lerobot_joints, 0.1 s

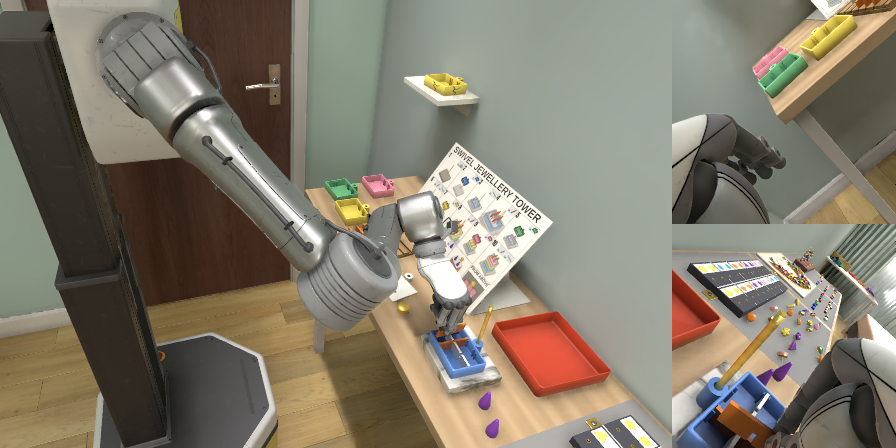R joints 34 53 -65 104 29 -111 139, 541 -421 888, -5 -14 -99, 11 -99 13, 0, tips 18 48 132, 17 60 136, 7 49 68, -11 46 60. L joints -50 11 -12 134 0 -40 0, 246 310 833, 13 5 -99, -99 5 -13, 104, tips 9 10 133, 25 -112 135, 7 -113 135, -11 -113 131. Torso joints 858. Base. Camera 101 -895 1550, 31 75 -58, 94 -33 6
{"right_j1.pos": 34.3, "right_j2.pos": 53.4, "right_j3.pos": -64.6, "right_j4.pos": 104.3, "right_j5.pos": 29.4, "right_j6.pos": -110.8, "right_j7.pos": 138.6, "right_grip.pos": 0, "right_thumb_x.pos": 18.2, "right_thumb_y.pos": 47.5, "right_thumb_z.pos": 132.3, "right_index_x.pos": 17.4, "right_index_y.pos": 59.5, "right_index_z.pos": 136.4, "right_middle_x.pos": 7.1, "right_middle_y.pos": 48.5, "right_middle_z.pos": 67.8, "right_ring_x.pos": -10.7, "right_ring_y.pos": 46.3, "right_ring_z.pos": 60.1, "left_j1.pos": -49.9, "left_j2.pos": 10.6, "left_j3.pos": -11.9, "left_j4.pos": 133.9, "left_j5.pos": 0.5, "left_j6.pos": -39.8, "left_j7.pos": 0.3, "left_grip.pos": 100, "left_thumb_x.pos": 8.8, "left_thumb_y.pos": 9.9, "left_thumb_z.pos": 133.1, "left_index_x.pos": 24.9, "left_index_y.pos": -112.5, "left_index_z.pos": 134.8, "left_middle_x.pos": 6.5, "left_middle_y.pos": -112.6, "left_middle_z.pos": 135.3, "left_ring_x.pos": -11.4, "left_ring_y.pos": -113.2, "left_ring_z.pos": 131.3, "t1.pos": 858.4, "forward.pos": 0.0, "left.pos": 0.0, "turn_left.pos": 0.0}

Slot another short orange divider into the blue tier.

{"right_j1.pos": 34.6, "right_j2.pos": 53.7, "right_j3.pos": -62.3, "right_j4.pos": 99.4, "right_j5.pos": 33.2, "right_j6.pos": -111.2, "right_j7.pos": 140.3, "right_grip.pos": 0, "right_thumb_x.pos": 20.2, "right_thumb_y.pos": 81.5, "right_thumb_z.pos": 113.3, "right_index_x.pos": 28.3, "right_index_y.pos": 10.5, "right_index_z.pos": 103.4, "right_middle_x.pos": 7.1, "right_middle_y.pos": 48.3, "right_middle_z.pos": 68.4, "right_ring_x.pos": -10.7, "right_ring_y.pos": 45.6, "right_ring_z.pos": 60.2, "left_j1.pos": -49.9, "left_j2.pos": 10.6, "left_j3.pos": -11.9, "left_j4.pos": 133.8, "left_j5.pos": 0.5, "left_j6.pos": -39.7, "left_j7.pos": 0.3, "left_grip.pos": 100, "left_thumb_x.pos": 8.8, "left_thumb_y.pos": 9.9, "left_thumb_z.pos": 133.1, "left_index_x.pos": 24.9, "left_index_y.pos": -112.5, "left_index_z.pos": 134.8, "left_middle_x.pos": 6.5, "left_middle_y.pos": -112.6, "left_middle_z.pos": 135.3, "left_ring_x.pos": -11.4, "left_ring_y.pos": -113.2, "left_ring_z.pos": 131.3, "t1.pos": 859.2, "forward.pos": 0.1, "left.pos": 0.0, "turn_left.pos": 0.0}
